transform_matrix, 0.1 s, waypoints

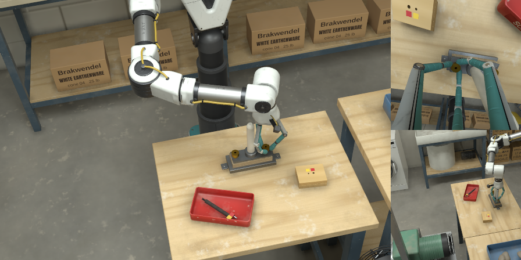R 510 41 60, 0 0 -100, -43 -90 0, 19, tips 0 -16 198, 15 -1 198, -8 15 198. Camera 1693 -391 1519, -67 12 -73, 26 96 -8
matrix: 0.901 -0.433 0.000 0.510 -0.433 -0.901 0.003 0.041 -0.001 -0.003 -1.000 0.060; gripper: 0.019; thumb: 0.000 -0.016 0.198; index: 0.015 -0.001 0.198; middle: -0.008 0.015 0.198

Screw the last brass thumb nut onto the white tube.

matrix: 0.813 -0.582 0.001 0.510 -0.582 -0.813 0.002 0.041 -0.001 -0.003 -1.000 0.061; gripper: 0.003; thumb: 0.000 0.004 0.191; index: -0.012 0.003 0.189; middle: 0.005 -0.014 0.188
